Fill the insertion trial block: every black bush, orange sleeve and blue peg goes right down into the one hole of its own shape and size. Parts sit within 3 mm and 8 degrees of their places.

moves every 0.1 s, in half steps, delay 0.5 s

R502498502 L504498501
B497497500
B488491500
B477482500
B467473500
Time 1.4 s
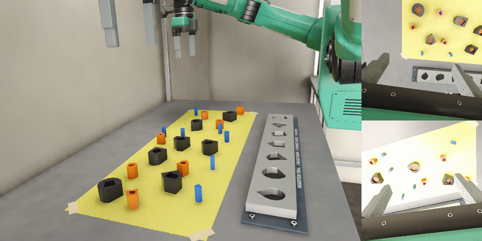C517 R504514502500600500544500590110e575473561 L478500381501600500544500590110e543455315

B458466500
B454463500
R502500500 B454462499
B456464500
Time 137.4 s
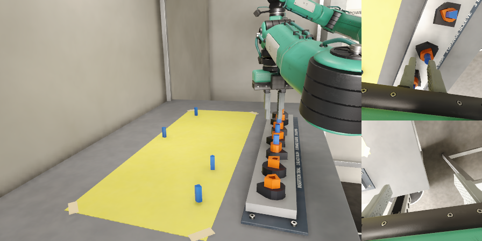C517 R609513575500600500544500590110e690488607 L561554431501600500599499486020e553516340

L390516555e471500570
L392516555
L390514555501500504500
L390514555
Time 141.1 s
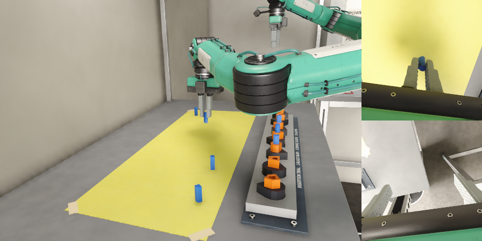C517 R609513575500600500544500590110e691488607 L518562472499600500588501452012e537520381

L620484500500536498500e494478538
L611490497500534498500e495492541
L585500500500526498500e497500539
L557512498500518498500
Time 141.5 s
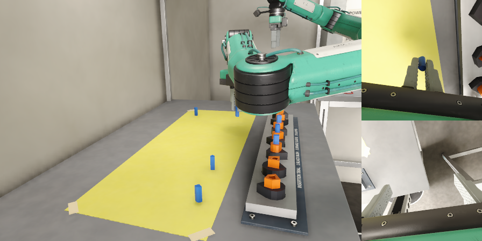C517 R609513575500600500544500590110e691489607 L548558472499600500568501427012e537520381

L528508499500510498500
hold
hold
hold
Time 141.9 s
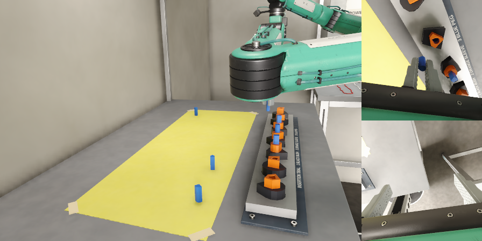C517 R609513575500600500544500590110e691488607 L573555471499600500546500411012e536515387

L502504498500500502500
L504510497
L504514497500500502500
L502516498
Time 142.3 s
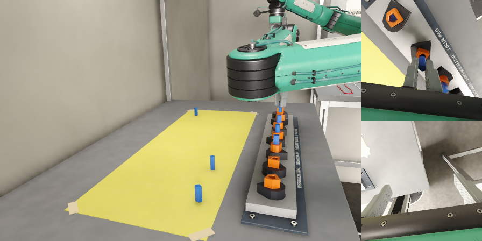C517 R609514575500600500544500590110e691488607 L580556472500600499539499408012e535516391

L502518498
L502520498
L502514498
hold
hold
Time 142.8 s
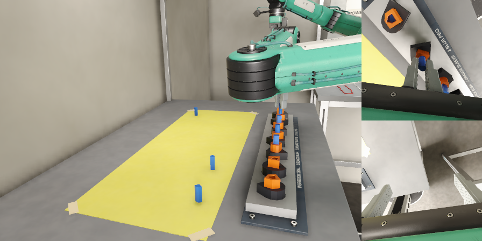C517 R609514575500600500544500590110e691488607 L580558472499600499539500408012e536517391

L502500498500500500510
hold
hold
hold
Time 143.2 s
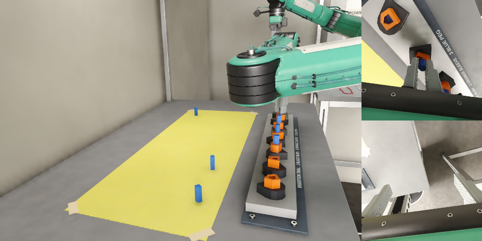C517 R609514575500600500544500590110e691488607 L580562471499600499539500408012e536519391

L500484498
L498456500
L486444513500504500500
L465456530500510500500
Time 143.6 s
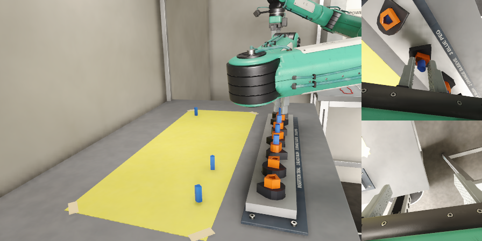C517 R609514575500600500544500590110e691488607 L580562471499600499539500408022e536519391

L440478551500516500500
L420500568500520500500
L412512578500522500506
L410516580502522500500
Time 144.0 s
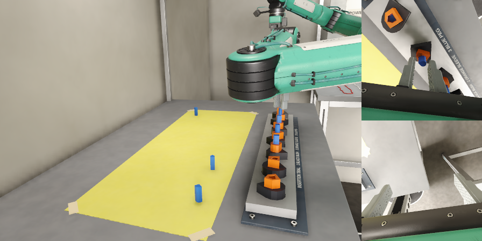C517 R609514575500600500544500590110e691488607 L580556472499600499538500408022e536517392

L408514581502522502500
L408514581502524502500e506498560
L408516581500524502500e508492568
L408516581500524502500e512494571
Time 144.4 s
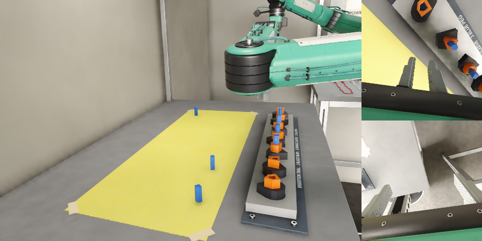C517 R609514575500600500544500590110e691488607 L566553484499600499527499404022e535514397

L406516581502524502500e516498582
L410514580502522502500e523492585
L412520578502522502500
L415516573502522502500
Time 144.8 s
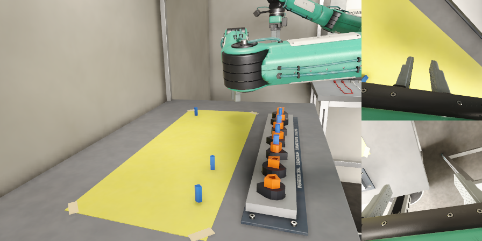C517 R609513575500600500544500590110e691488607 L549556500500600499512499401028e536514409

L427524561502518502500
L449526543503512504500
L472522523501508504500
L489512508
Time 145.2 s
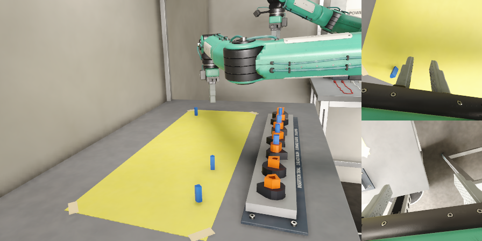C517 R608513575500600500544500590110e690489607 L527560520501600499493499400028e539513425

hold
hold
hold
hold
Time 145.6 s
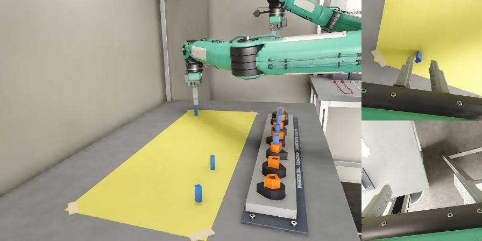C517 R609514575500600500544500590110e691488607 L514566532501600499482499402028e547513444

hold
L501498496
L501498494
hold
hold
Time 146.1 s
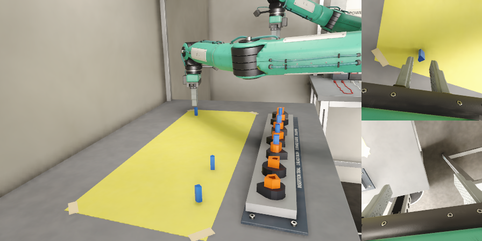C517 R609514575500600500544500590110e691488607 L513567533500600499481499402028e548513446

hold
L504510497
L506524499
L504528497
L502522498
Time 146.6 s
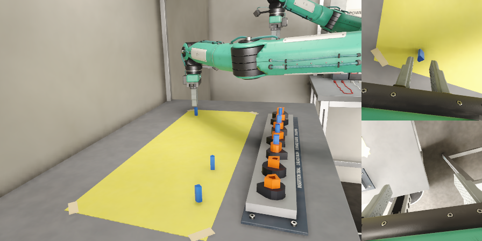C517 R609514575500600500544500590110e691488607 L513567532499600499481499402028e548514446

L502514498
L504508497502500500471
hold
hold
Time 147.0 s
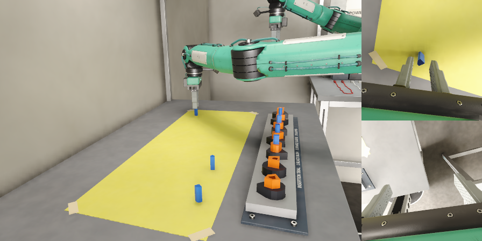C517 R609514575500600500544500590110e691488607 L513570533500600499481499402028e548515446

hold
L501494496
L503480483500494500500
L506466464500486500500
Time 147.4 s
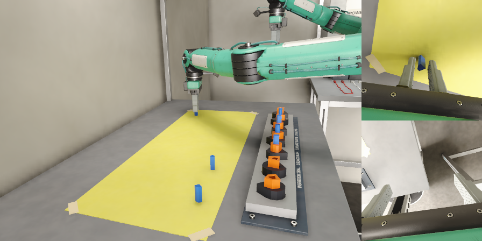C517 R609514575500600500544500590110e691488607 L514573533500600500481500402013e548517445

L512464431500470500500e463488427
L517472400500456500500e455492392
L520480379500448498500
L521484375499448496500
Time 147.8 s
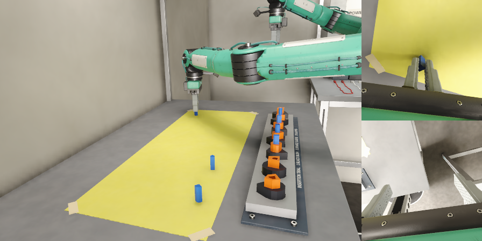C517 R609514575500600500544500590110e691488607 L514573532500600500481500402011e548517445

L523488374500446498500
L523488374500444498500
L523488374500444498500e496506381
L523488372500444498500e504502380
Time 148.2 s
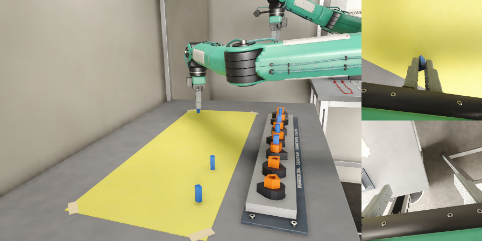C517 R609513575500600500544500590110e690488607 L516566516498600500506500400011e541515428

L523488374500446498500e511498385
L523490372500446498500
L521490375500444498500
L521488375497444496500
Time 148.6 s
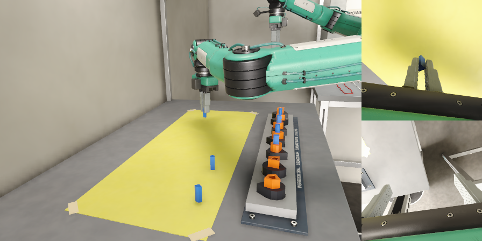C517 R609514575500600500544500590110e691489607 L520564490499600500544501410011e536517401

L521488375498446498500
L523488372500444498500
L523488374500444498500e560486386
L523488374500444498500e568482389
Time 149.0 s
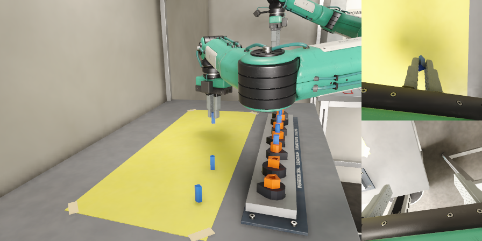C517 R609514575500600500544500590110e691489607 L525562464499600500576501435011e538517375

L521488377500446498500e574482398
L521490375500444498500
L521488375498444500500
L523488372498446500500
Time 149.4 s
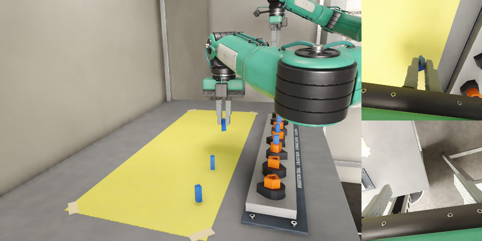C517 R608513575500600500544500590110e691489607 L528559441499600500594501465011e547516350

L523488374500446500500
L523488376500446498500
L520492383500448498500
L520496393500452500500
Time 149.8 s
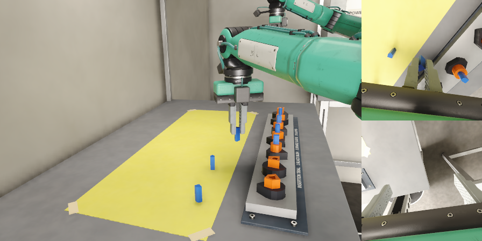C517 R608513575500600500544500590110e690489607 L533557412500600500599500510011e563512327

L516504418498464500500
L511512445498476500500
L505512473498488500500
hold
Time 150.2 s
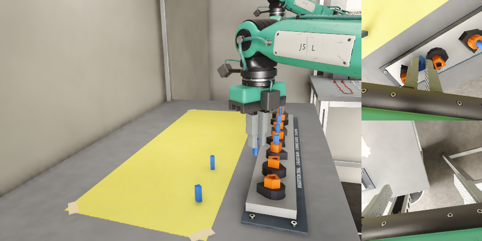C517 R609513575500600500544500590110e690489607 L538555385500600500588500548011e586508309

hold
hold
hold
hold
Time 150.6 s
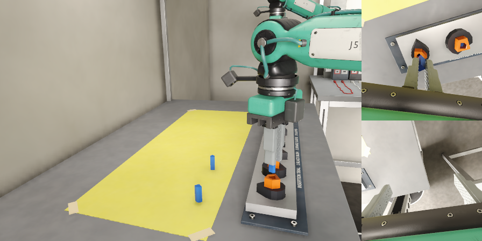C517 R609513575500600500544500590110e690489607 L540557370500600499574500568011e603504302

L500498502
L501498504
hold
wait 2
L504502499
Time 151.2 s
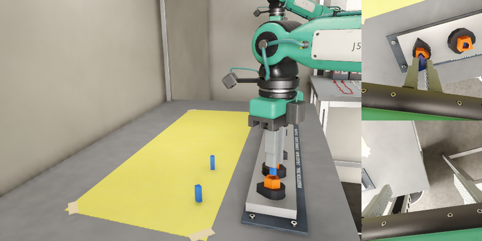C517 R608513575500600500544500590110e690489607 L540557369500600499573500568011e604504301

L504506497502498498500
L502510498
L502514500
L502518500
L502520500
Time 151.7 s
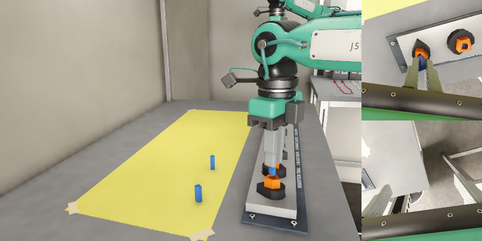C517 R608513575500600500544500590110e690489607 L540557370500600499573500568011e603504302

L502512500
hold
hold
hold
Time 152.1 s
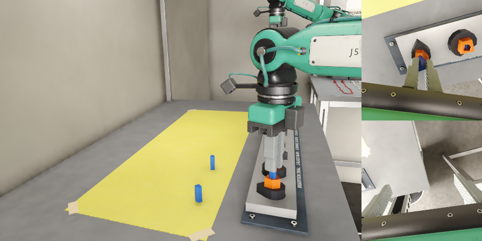C517 R608513575500600500544500590110e690489607 L540560370502600500573499569011e604504301

L502500500500500500510
hold
hold
hold
L502484500
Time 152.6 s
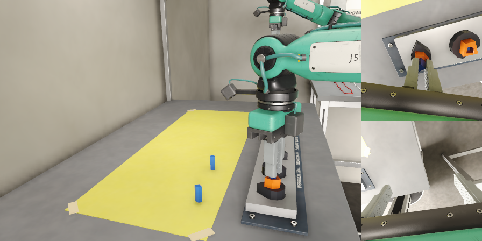C517 R608513575500600500544500590110e690489607 L540562370501600500573499569011e604504301

L500458500
L490450502500488502500
L470460505500468500500
L447482509500448500505
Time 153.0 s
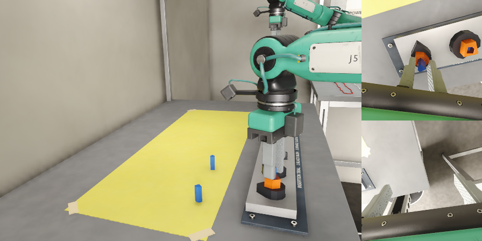C517 R608513575500600500544500590110e690489607 L540562370502600500573499569021e604504302

L427506511498430500500
L417522512498420500500
L415528513500416500500
L417528512500418502500
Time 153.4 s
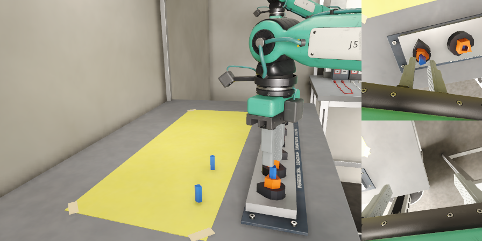C517 R609513575500600500544500590110e690489607 L539555370501600500568499573021e603504302

L421530512500420502500e439516535
L433532510498434502500e449512531
L452532506498452502500e464508525
L474524502500472502500
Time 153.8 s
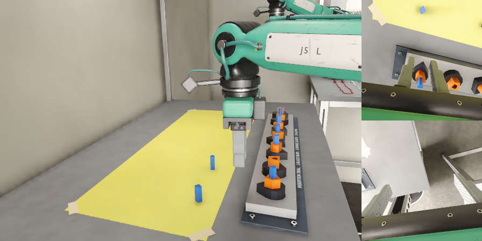C517 R608513575500600500544500590110e690489607 L523557372502600500523500597026e591507307

L492510501
hold
L502498500
hold
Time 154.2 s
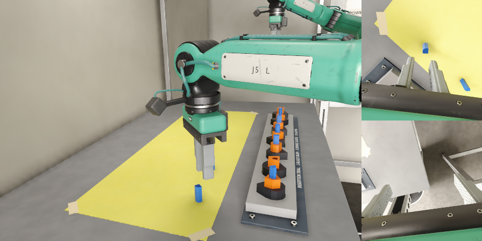C517 R608513575500600500544500590110e690488607 L508563375501600500475501597026e579510314

L502506500
L502520502
L502528502
L502526500
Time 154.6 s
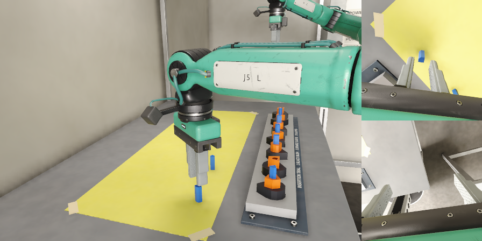C517 R608513575500600500544500590110e690488607 L504566375501600500463500593026e576511315

L502518500
L504510499
L504504499500498500473
L502500500
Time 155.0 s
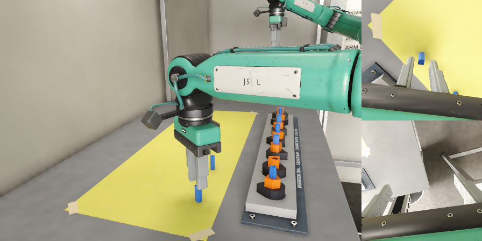C517 R608513575500600500544500590110e690488607 L504568375501600500463500593026e576511315

hold
hold
L506488501500508500500
L515472504500522500500
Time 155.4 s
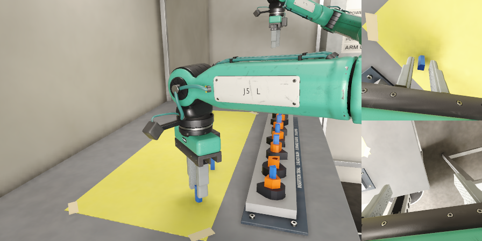C517 R608513575500600500544500590110e690488607 L505573375501600500463500593025e576512316

L528462509500544500500
L543464515500568500500
L552470517500586500500
L556474517500590500500
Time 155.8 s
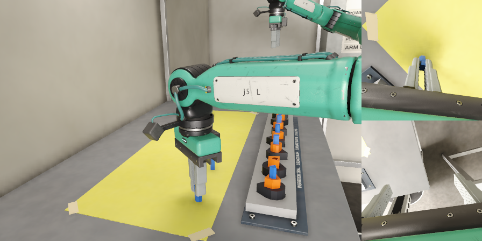C517 R608513575500600500544500590110e690488607 L505573375501600500462500593009e576512316

L556476519500592500500
L554478517500590500500
L554480519500590500500
L556480519500592500500
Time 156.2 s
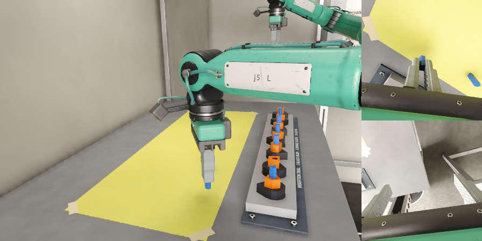C517 R608513575500600500544500590110e690488607 L511566377501600500500500600009e579511314

L556482519500592498500
L556482517500592498500
L554482517500590500500
L556482519500592500500
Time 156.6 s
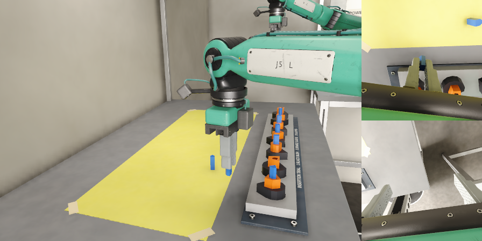C517 R608513575500600500544500590110e690488607 L522562381500600500563500578009e583509311

L554484519500588500500
L552486517500586500500
L543494513500574500500
L532504511500554500500
